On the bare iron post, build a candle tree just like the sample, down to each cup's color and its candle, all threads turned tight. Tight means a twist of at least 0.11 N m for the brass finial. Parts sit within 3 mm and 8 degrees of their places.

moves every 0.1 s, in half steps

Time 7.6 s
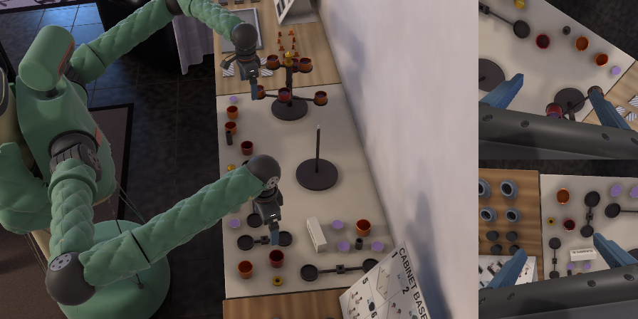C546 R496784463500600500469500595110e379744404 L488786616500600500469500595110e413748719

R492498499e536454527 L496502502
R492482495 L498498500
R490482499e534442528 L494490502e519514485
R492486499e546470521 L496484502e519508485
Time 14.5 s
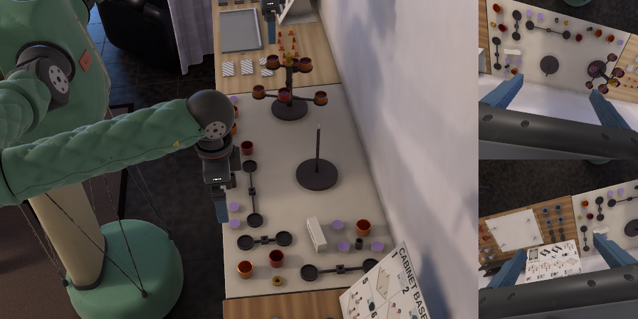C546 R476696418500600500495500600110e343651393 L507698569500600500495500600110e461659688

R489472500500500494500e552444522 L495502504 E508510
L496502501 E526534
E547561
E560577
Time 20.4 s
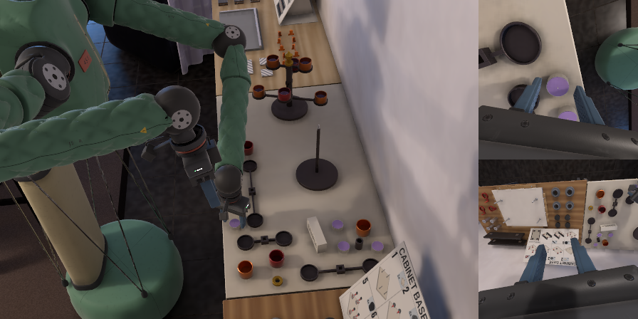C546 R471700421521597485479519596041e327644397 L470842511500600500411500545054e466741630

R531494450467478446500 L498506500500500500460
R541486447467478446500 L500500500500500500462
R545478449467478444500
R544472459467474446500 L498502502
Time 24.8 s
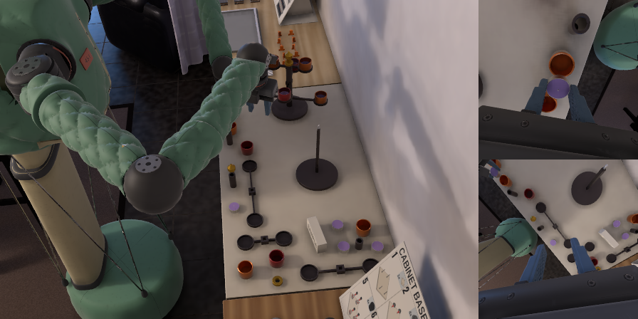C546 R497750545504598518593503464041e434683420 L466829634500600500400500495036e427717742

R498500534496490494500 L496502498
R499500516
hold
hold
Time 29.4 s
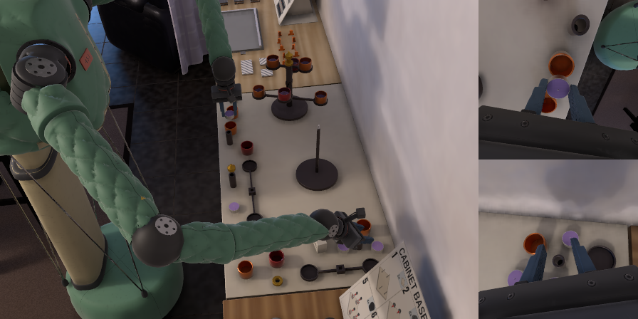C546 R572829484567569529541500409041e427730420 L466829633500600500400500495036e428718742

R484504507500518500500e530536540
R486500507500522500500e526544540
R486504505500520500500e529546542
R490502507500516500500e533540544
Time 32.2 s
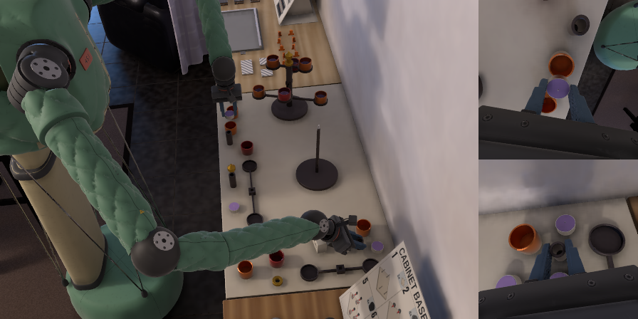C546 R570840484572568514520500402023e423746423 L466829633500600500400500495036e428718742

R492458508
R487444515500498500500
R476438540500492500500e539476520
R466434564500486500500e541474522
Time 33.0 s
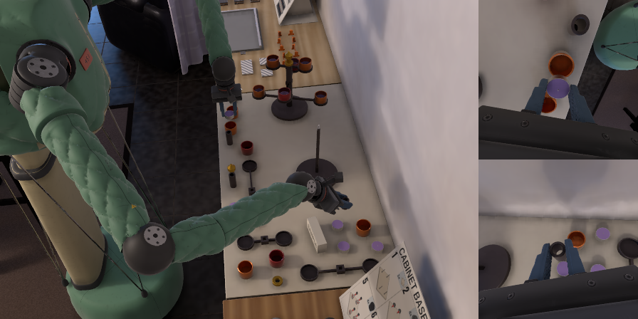C546 R560815505569568525534499406023e422734417 L466829633500600500400500495036e428718742

R453436591500482500500e548484533
R455434591500480500500
R454432595500480500500
R454436593500480502500
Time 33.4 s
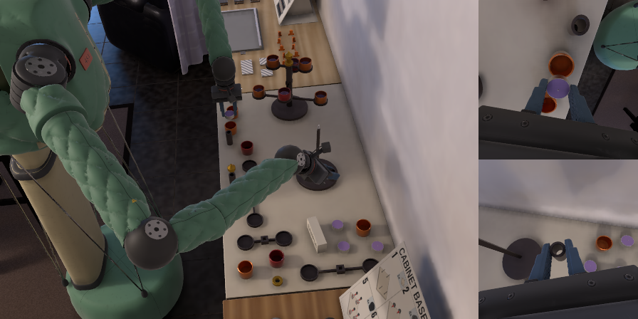C546 R550799526565568534548499412023e424728417 L466829633500600500400500495036e428717742

R454434595500480502500e557484541
R454432593500480500500e559480543
R453434591500480500500e559484547
R457438587500482502500e557486547
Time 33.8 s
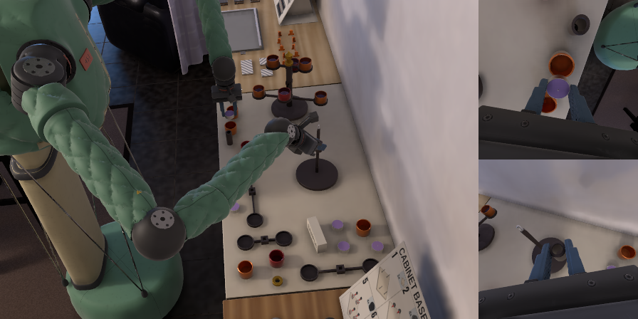C546 R542785544559568543559499420023e429723419 L466829633500600500400500495036e428718742

R462448574500484502500e555490547
R469458558500488500500e551492545
R477470543500492500500
R484482529500494500500
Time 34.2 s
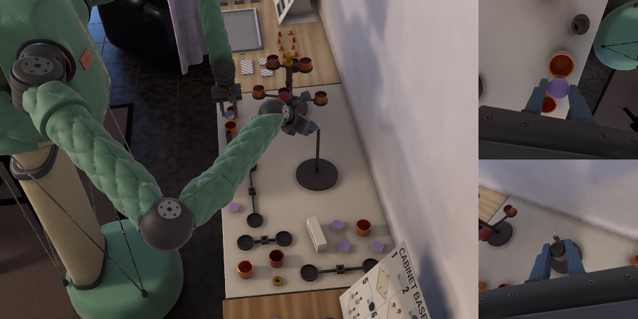C546 R537777555556568547565499424023e434720422 L466829633500600500400500495036e428718742

R489492515
hold
hold
hold
R504502508
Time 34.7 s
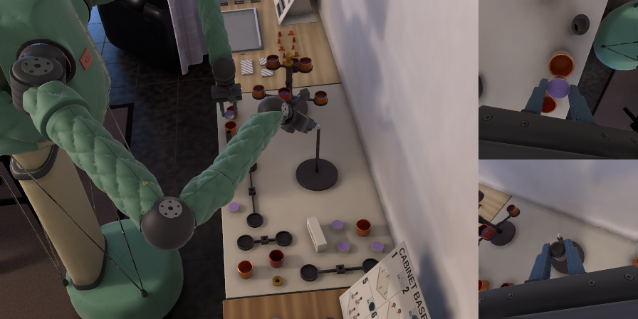C546 R536776556555568548566499425023e434719422 L466829633500600500400500495036e428718742

R515504517
R528506528
R534508536
R530512532
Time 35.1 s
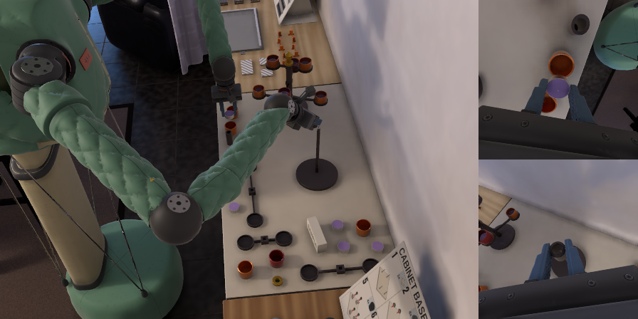C546 R542777561555568548566499425023e439721428 L466829633500600500400500495036e428718742

R519516523502500500500e545514553
R509526509
R498534504
R494540500
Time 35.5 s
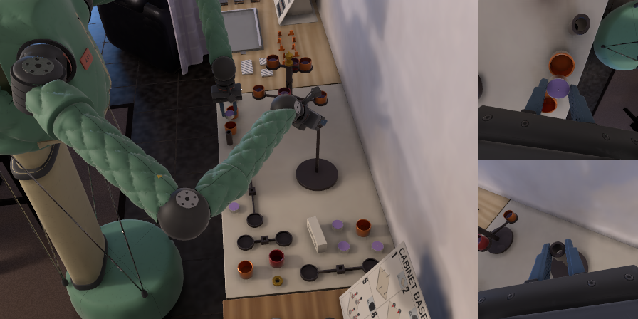C546 R545782564555568549566500425023e442723431 L466829634500600500400500495036e428718742

R494542500
R496546500
R496552500e526528540
R496566500
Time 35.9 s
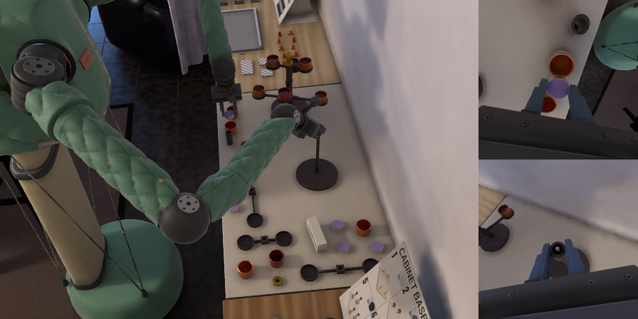C546 R545791564555568549566500425023e442728432 L466829633500600500400500495036e428718742

R496576500
R494590500
R494592502e525546551
R494596500e525546553
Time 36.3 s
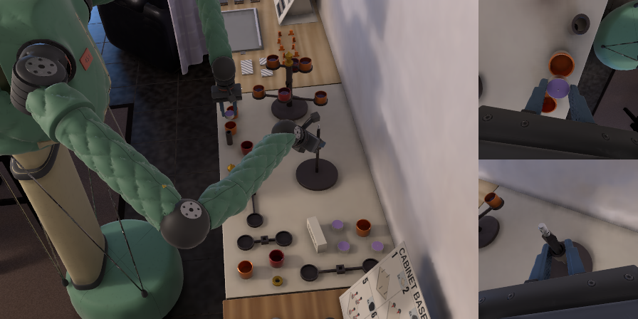C546 R545808564555568549566500425023e441737435 L466829633500600500400500495036e428718742

R496598500
R494592500
R494588500
R494574500e525536555
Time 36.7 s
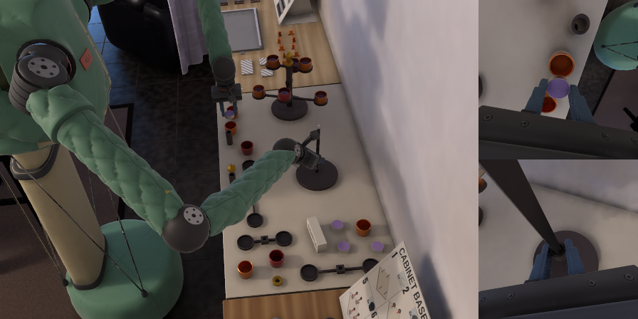C546 R545827564555568549566500425023e439747439 L466829634500600500400500495036e428718742

R494556500
R494540502
R494530500
R494516502
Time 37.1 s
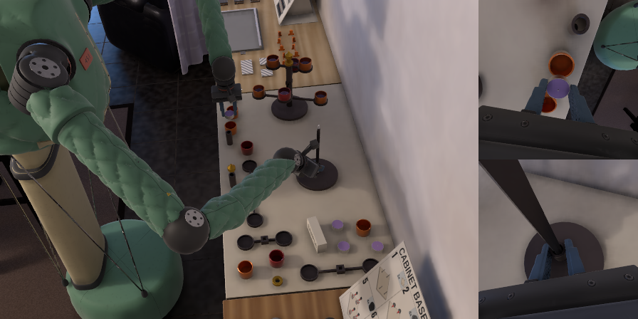C546 R545835564555568549566500425023e439752441 L466829634500600500400500495036e428718742

hold
hold
R492506500500498502518
hold
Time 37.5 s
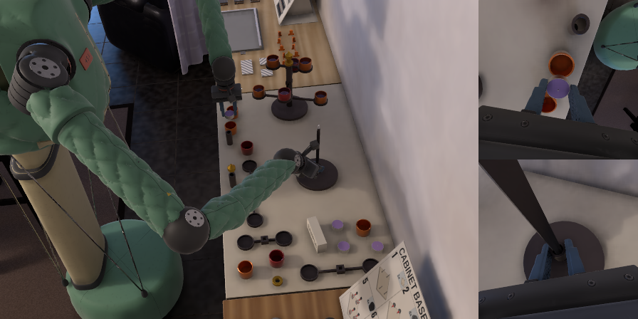C546 R545836564555568549567500425023e439752441 L466829634500600500400500495036e428718742

hold
hold
R494502502500500500500
hold
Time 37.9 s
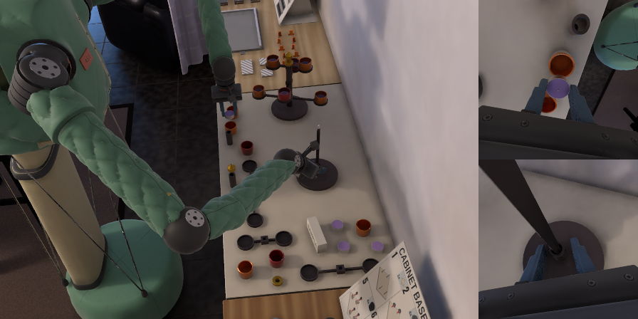C546 R545836563555568549567500425041e439752441 L466829634500600500400500495036e428718742

R486498497
R477492489
R469484478
R462480474
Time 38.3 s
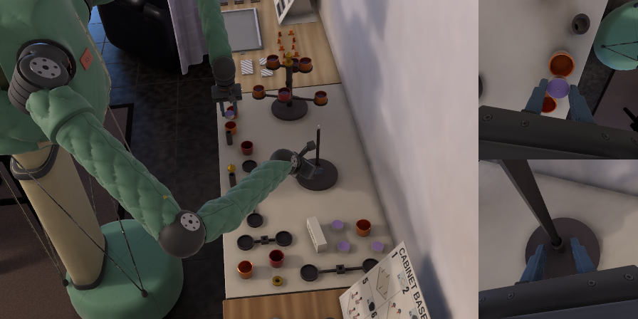C546 R543834561555568549567500425041e436751438 L466829634500600500400500495036e428718742

R467482478500498500500
R473488490
R486494495
R490500501500498502500e536486530
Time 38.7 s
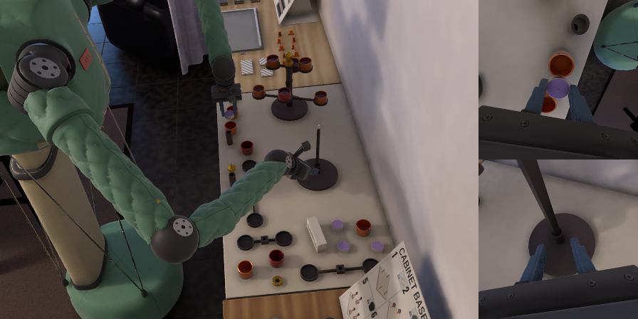C546 R538830557555568549567500426041e433749433 L466829633500600500400500495036e428718742

hold
hold
R486496499498496500500
R476484497498492500500
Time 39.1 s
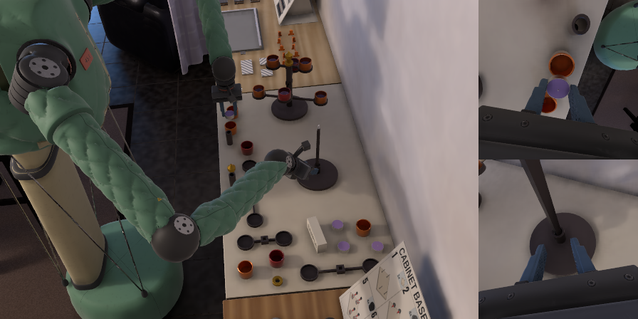C546 R537829557553568550569499427041e434747433 L466829633500600500400500495036e428718742

R466472494500486500500
R457468491500480502500
R449464491500476502500e540420504
R442464496500470502500
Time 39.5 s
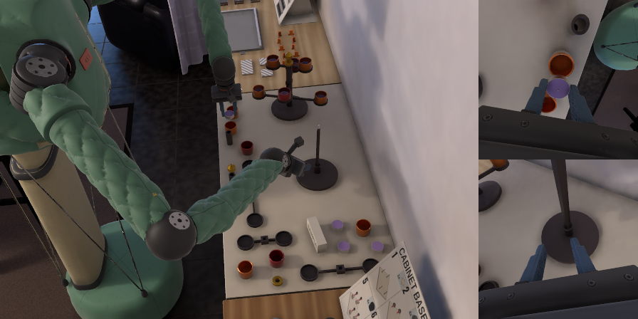C546 R530823556547568556577500436041e433736427 L466829633500600500400500495036e428718742

R430476498500466502500
R424488497500464502500
R423502493500464500500e543428521
R429508490498466498500e525472517
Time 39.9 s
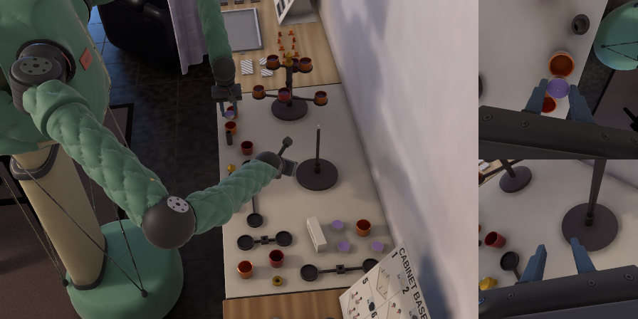C546 R515820553530568567591502458041e435719423 L466829633500600500400500495036e428718742

R429518490496464494500
R423524491498464496500
R411534487500464500500
R409538485500462500500
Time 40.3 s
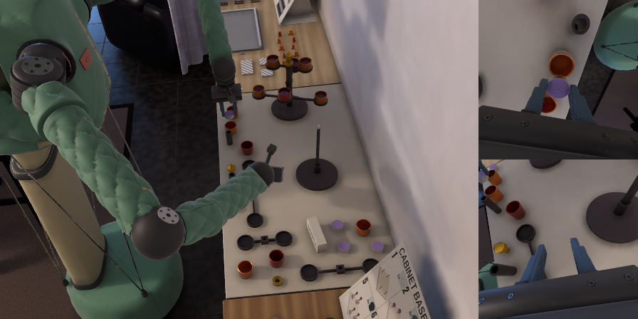C546 R502824551516568571598500478041e429722418 L466829634500600500400500495036e428718742

R415536487500464500500e482572507
R431530490498470500500e497554514
R447524493498476500500e505544518
R460518496498482500500
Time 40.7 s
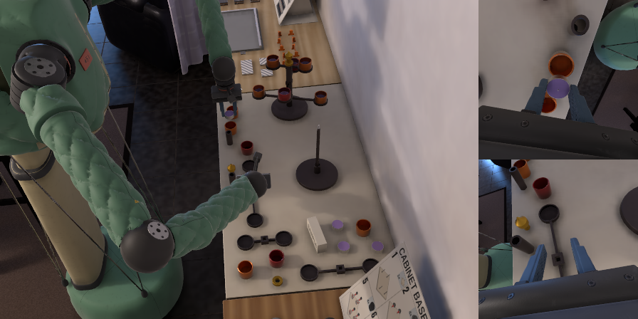C546 R487830549499568573600500502041e422729415 L466829633500600500400500495036e428718742

R474512500500490500500
R486506501500496500500
hold
hold
hold
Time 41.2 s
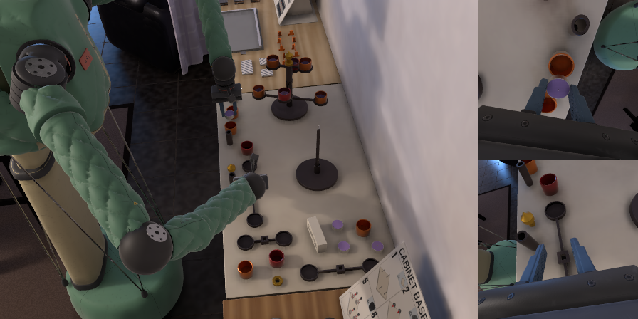C546 R485831548497568573600500505041e421731415 L466829633500600500400500495036e428718742

hold
R498502500
R500502500
hold
R498502502
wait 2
R498506500498500500500
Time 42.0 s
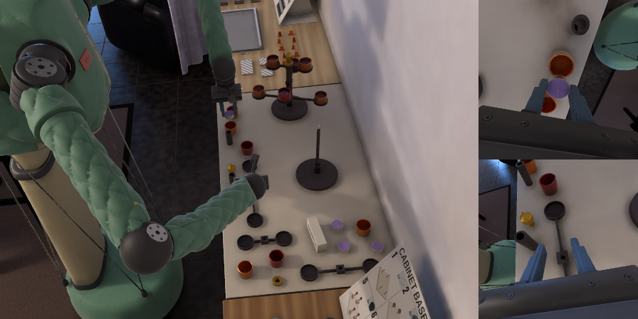C546 R485831549497568573600500505041e421731415 L466829633500600500400500495036e428718742

R498514500
R498528500
R496538502
R496542502
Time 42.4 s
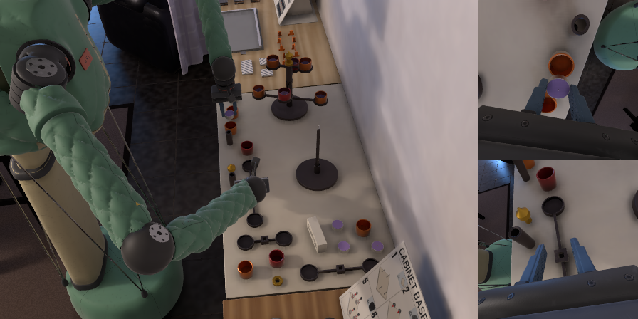C546 R485836549496568573600500505041e422733416 L466829633500600500400500495036e428718742

R496538500
R498532500
R496524500498500500460
hold
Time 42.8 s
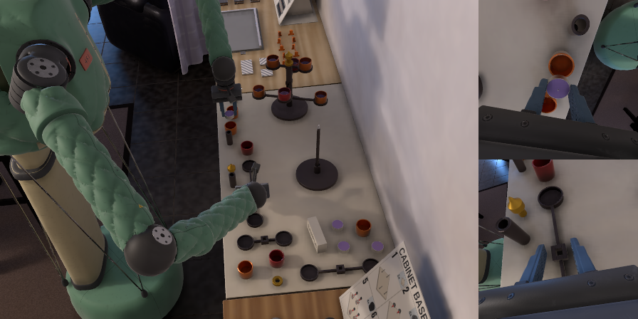C546 R485843549496568573600500505041e422737418 L466829633500600500400500495036e428718742

hold
hold
R498502502
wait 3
R496500502
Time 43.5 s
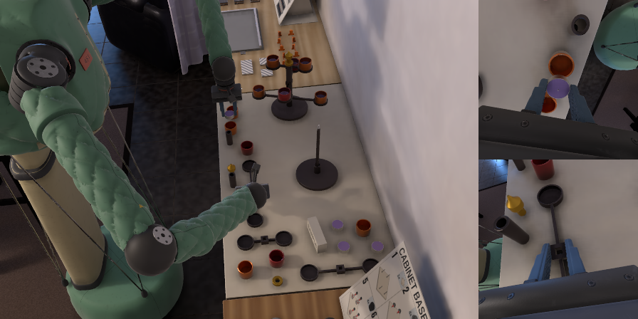C546 R485843548496569573600500505024e422737418 L466829633500600500400500495036e428718742

R496492502
R498480500
R500460500
R504444502500502498500e521490513
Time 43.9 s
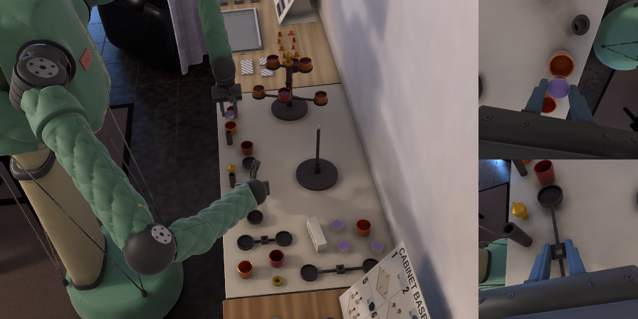C546 R485837549496569573600500505024e422735417 L466829633500600500400500495036e428718742

R518430507500504500500e529482516
R539422512500506500500
R555418517500508500500
R563418518500512500500
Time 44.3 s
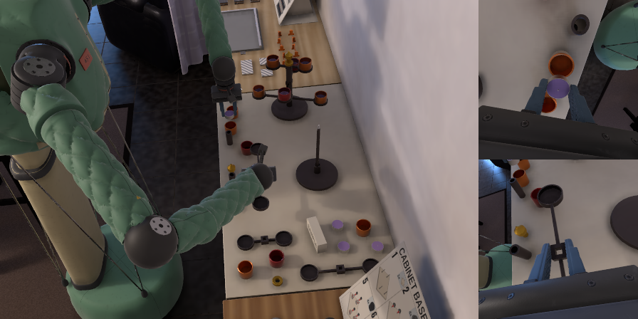C546 R494822551500568573600500499024e425727416 L466829633500600500400500495036e428718742

R567416520500512500500
R567416520500512498500e555480541
R567416520500512498500e557482545
R567416520500514498500
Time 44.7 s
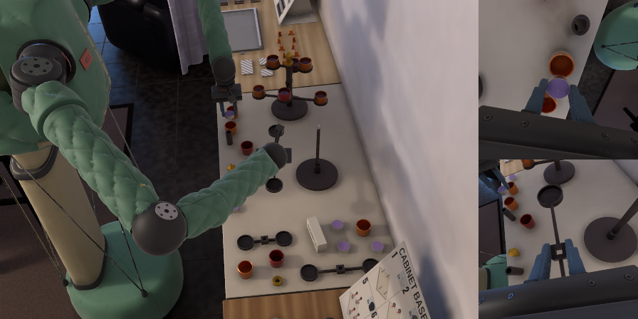C546 R508805555507568573600500491024e430718418 L466829633500600500400500495036e428718742

R565416522500512500500
R567414522500512500500
R569422520498512500500
R573426522498514498500
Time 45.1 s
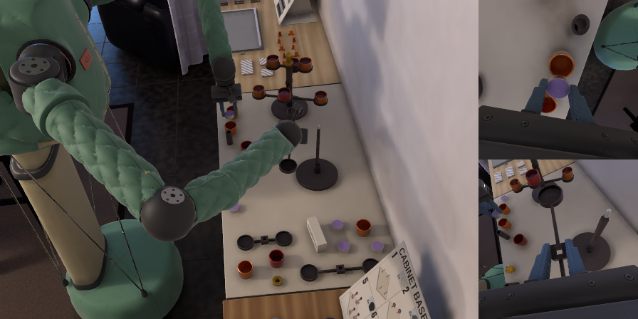C546 R523788559513568572598500482024e436711422 L466829633500600500400500495036e428718742

R576436523500514498500e566492566
R573454522500512498500
R567474520500510500500
R559488516500508500500 L496502500
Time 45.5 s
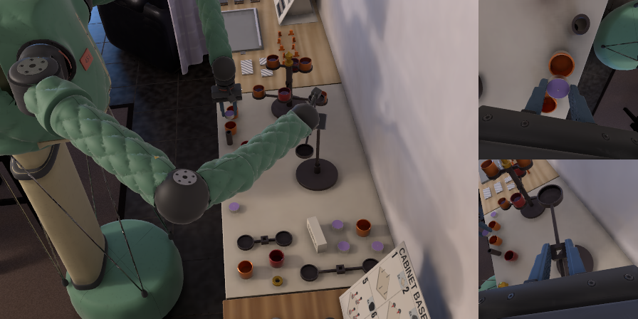C546 R539780563519568571597500474024e444705429 L466829633500600500400500495036e428718742

R541498512500506500500
R526498506
R512496503
R502496500498502498500
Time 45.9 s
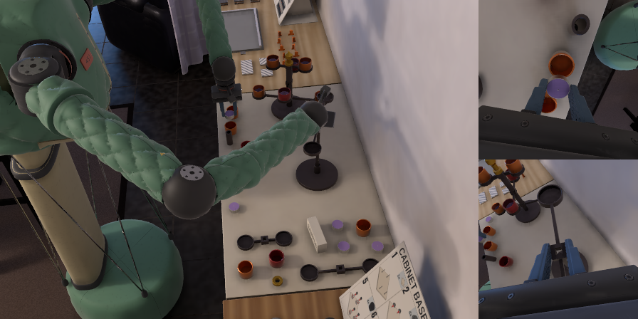C546 R544780564520568570596501472024e447706433 L466829633500600500400500495036e428718742

hold
hold
R498506500500496500500 L498506492
R500512500500494500500 L499510482
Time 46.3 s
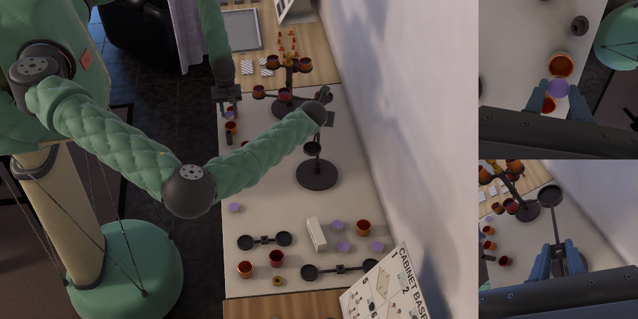C546 R544780565519569570596500473024e447705433 L466829632500600500400500495036e428718742

R500524498500494500500 L498514472
R498530498 L498518468500500500500
R496538500 L497524476
R498538500 L498528492
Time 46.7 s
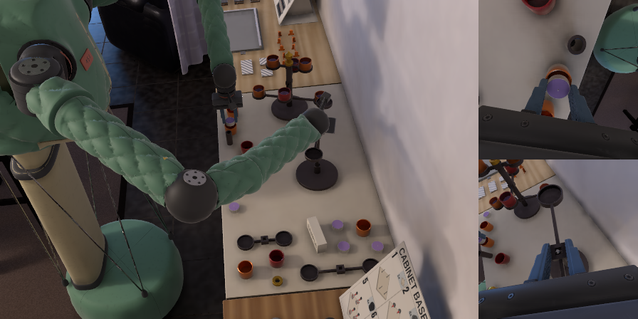C546 R544787564518568571597501475024e447710434 L467833627500600500400500495036e432721737

R496542500e529556548 L496528500
R500552502e529558550 L496524502500500500529
R500564502e529570554 L498516502
R498580500e525578553
